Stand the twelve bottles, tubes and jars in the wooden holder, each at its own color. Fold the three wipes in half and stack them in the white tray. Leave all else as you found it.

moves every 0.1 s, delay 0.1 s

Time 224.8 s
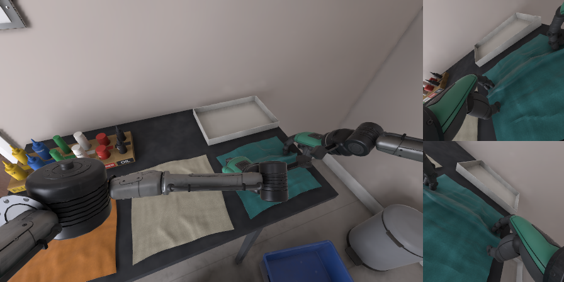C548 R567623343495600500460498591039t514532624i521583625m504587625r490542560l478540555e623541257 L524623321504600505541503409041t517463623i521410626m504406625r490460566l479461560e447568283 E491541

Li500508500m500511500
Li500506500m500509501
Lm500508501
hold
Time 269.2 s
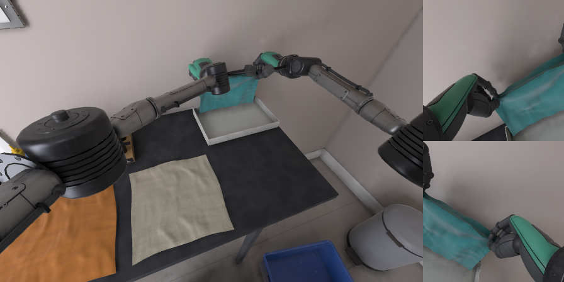C548 R543591417477587544471450582000t517542623i522555622m504545615r490542560l478540555e586557295 L497589400490586549529550418000t518458623i522444624m504456614r490460566l479461560e456550288 E491541

R504509493e508501495 L505510493e499502500
R503508492500500501500 L503509492
R503508491 L503509491
R502508491 L503509491
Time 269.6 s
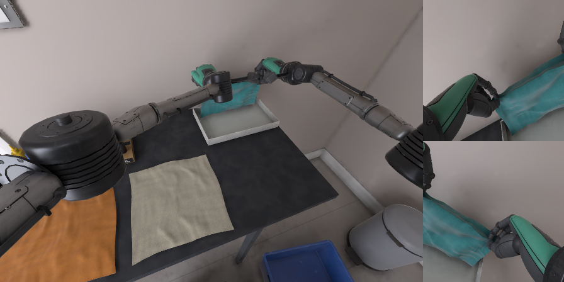C548 R545595414476586544471450582000t517542623i522555622m504545615r490542560l478540555e589558293 L498593397490586549529550419000t518458623i522444624m504456614r490460566l479461560e455551288 E491541

R503509491 L503509491
R504509491 L503508491
R503507492 L503507492
R502505494 L502506494
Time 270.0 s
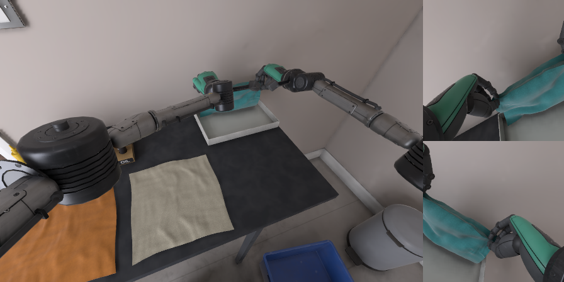C548 R546599410476586544471450582000t517542623i522555622m504545615r490542560l478540555e592559290 L500597393490586549529550419000t518458623i522444624m504456614r490460566l479461560e453553288 E491541

R500503496
L500501499
hold
hold
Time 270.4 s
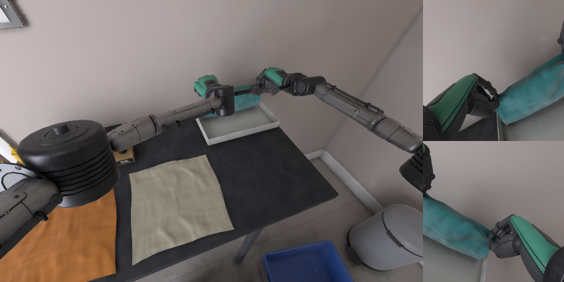C548 R546600409476586544471450582000t517542623i522555622m504545615r490542560l478540555e593560289 L500598393490586549529550419000t518458623i522444624m504456614r490460566l479461560e452554288 E491541

hold
hold
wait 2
R500503501 L500503500
R500506502 L500507501
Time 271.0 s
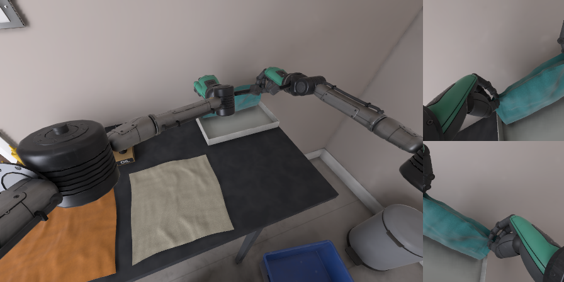C548 R546600409476586544471450582000t517542623i522555622m504545615r490542560l478540555e593560290 L500598393490586549529550418000t518458623i522444624m504456614r490460566l479461560e453554288 E491541

R499509503 L499510503
R498510504501500499500 L498511504
R499511504 L498512503
R499511503 L499512503
